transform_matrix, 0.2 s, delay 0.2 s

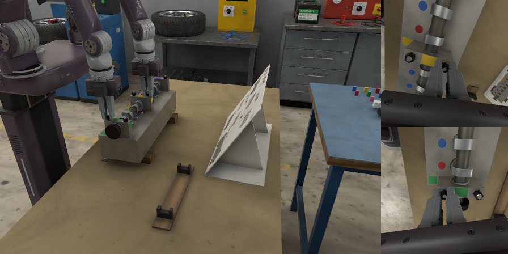R 349 -208 195, 0 0 -100, 98 21 0, 12. L 408 -9 194, 0 -1 -100, 99 11 0, 12. Base. Camera 807 -970 627, -21 85 -49, 97 24 0
right matrix: -0.212 0.977 -0.003 0.349 0.977 0.212 -0.001 -0.208 0.000 -0.003 -1.000 0.195; gripper: 0.012
left matrix: -0.112 0.994 0.005 0.408 0.994 0.112 -0.008 -0.009 -0.009 0.004 -1.000 0.194; gripper: 0.012
base: 0.000 0.000 0.000

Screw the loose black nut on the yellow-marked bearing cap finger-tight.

right matrix: 0.667 0.745 -0.003 0.349 0.745 -0.667 0.003 -0.207 0.001 -0.004 -1.000 0.194; gripper: 0.000
left matrix: 0.745 0.667 0.005 0.408 0.667 -0.745 0.003 -0.006 0.006 0.001 -1.000 0.193; gripper: 0.000
